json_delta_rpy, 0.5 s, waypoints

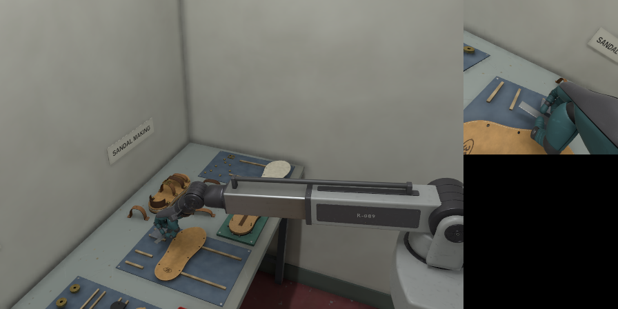R 856 118 860, 4 18 -98, 98 -22 0, 0, tips 18 36 104, 19 59 104, 7 33 78, -8 29 70, -17 31 63. Base. Camera 261 912 1758, 34 -79 -51, -92 -40 0

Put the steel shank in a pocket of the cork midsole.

{"arm": {"position": {"x": -95.5, "y": -106.7, "z": 0.0}, "rotation": {"roll": -3.9, "pitch": 0.9, "yaw": 5.8}, "thumb": {"thumb_x": 0.0, "thumb_y": 3.0, "thumb_z": -2.0}, "index": {"index_x": 0.4, "index_y": -3.0, "index_z": -1.8}, "middle": {"middle_x": 0.0, "middle_y": 0.0, "middle_z": -2.0}, "ring": {"ring_x": 0.0, "ring_y": 0.0, "ring_z": -3.0}, "little": {"little_x": 1.0, "little_y": 0.0, "little_z": -1.0}}, "base": {"forward": 0.3, "left": -0.1, "turn_left": 0.0}}
